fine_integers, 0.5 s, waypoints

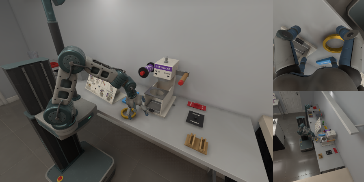R 434 299 93, 3 38 -93, -99 15 3, 144, tips 0 -82 157, 81 0 158, 0 81 158, -81 0 158. Base. Camera 757 -292 647, -42 75 -52, 87 50 2
43410,29873,9263,-18468,21636,3975,14394,0,-8159,15739,8140,0,15761,0,8135,15779,-8138,0,15762,0,0,0

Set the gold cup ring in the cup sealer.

35704,30127,6018,-18830,25167,-51,14483,0,-8189,15732,8181,0,15775,0,8205,15765,-8182,0,15776,-12,0,3
